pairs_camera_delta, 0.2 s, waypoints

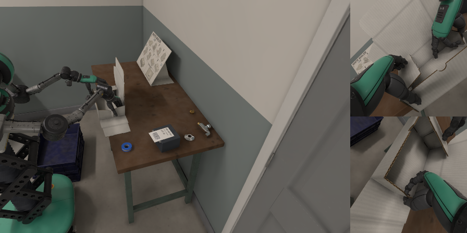R -359 -17 1355, 27 85 45, -22 -40 89, 40, tips 16 39 123, 23 50 119, 3 138 115, -14 120 116, -27 106 101. L -492 -164 1442, 32 66 68, -92 40 5, 96, tips 15 7 124, 20 -108 122, 3 -105 125, -12 -104 122, -28 -102 103. Base. Camera 1771, 8 -78 -63

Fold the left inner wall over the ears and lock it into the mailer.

R: position x=+1 y=+10 z=+4 rotation rx=-3.0 ry=-0.2 rz=-0.1 grip=-15 thumb thumb_x=+2 thumb_y=+15 thumb_z=-6 index index_x=-3 index_y=-9 index_z=-5 middle middle_x=+6 middle_y=-10 middle_z=+6 ring ring_x=+0 ring_y=-1 ring_z=+1 little little_x=-2 little_y=+1 little_z=+0 | L: position x=-18 y=+13 z=+8 rotation rx=-1.8 ry=+4.2 rz=+6.6 grip=-5 thumb thumb_x=+0 thumb_y=-3 thumb_z=+1 index index_x=+0 index_y=+4 index_z=+2 middle middle_x=+1 middle_y=+5 middle_z=+0 ring ring_x=+0 ring_y=+5 ring_z=+0 little little_x=+0 little_y=+3 little_z=+1 | base forward=+0 left=+0 turn_left=+0.0
